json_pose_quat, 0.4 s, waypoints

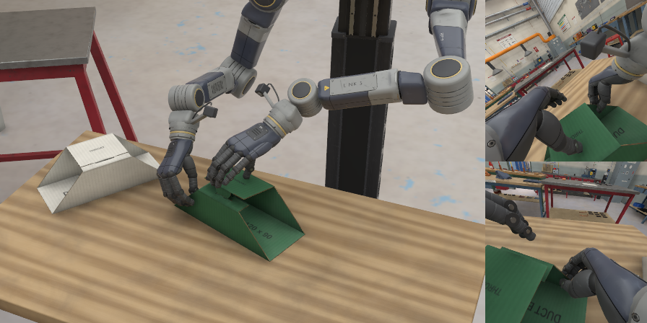R 484 -309 50, 23 44 -87, 89 -46 0, 0, tips 15 43 123, 21 55 123, 4 55 125, -12 55 121, -27 54 109. L 482 -216 130, 20 -33 -92, -75 56 -36, 88, tips 15 4 124, 21 -99 125, 4 -98 125, -12 -99 122, -28 -99 105. Base. Camera 1753 166 1071, -80 -22 -56, -25 97 -2
{"right": {"position": [0.484, -0.309, 0.050], "rotation": [0.134, -0.824, -0.503, -0.222], "gripper": 0.000, "thumb": [0.015, 0.043, 0.123], "index": [0.021, 0.055, 0.123], "middle": [0.004, 0.055, 0.125], "ring": [-0.012, 0.055, 0.121], "little": [-0.027, 0.054, 0.109]}, "left": {"position": [0.482, -0.216, 0.130], "rotation": [0.018, -0.426, 0.883, -0.195], "gripper": 0.088, "thumb": [0.015, 0.004, 0.124], "index": [0.021, -0.099, 0.125], "middle": [0.004, -0.098, 0.125], "ring": [-0.012, -0.099, 0.122], "little": [-0.028, -0.099, 0.105]}, "base": [0.000, 0.000, 0.000]}

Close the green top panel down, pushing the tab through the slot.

{"right": {"position": [0.483, -0.309, 0.047], "rotation": [0.135, -0.825, -0.503, -0.219], "thumb": [0.016, 0.052, 0.120], "index": [0.021, 0.051, 0.122], "middle": [0.005, 0.045, 0.121], "little": [-0.028, 0.054, 0.109]}, "left": {"position": [0.480, -0.215, 0.130], "rotation": [0.017, -0.425, 0.883, -0.196], "thumb": [0.016, 0.004, 0.124]}}
